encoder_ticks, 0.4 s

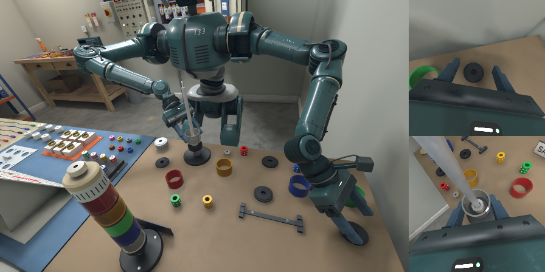R joints 95 18 -116 118 -148 36 73, 390 102 104, 34 66 -67, 88 -47 -1, 55. L joints 79 61 -105 74 -142 66 102, 549 588 51, 31 68 -67, 91 -42 -1, 74. Torso joints 375. Base. Camera 856 391 500, -71 -37 -60, -37 92 -13
3132,2251,724,3390,359,2456,2882,55,2952,2739,854,2888,437,2798,3206,74,375,0,0,2048

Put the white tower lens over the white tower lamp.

3093,2247,722,3374,323,2465,2888,74,2910,2716,850,2851,418,2763,3242,64,373,0,0,2048
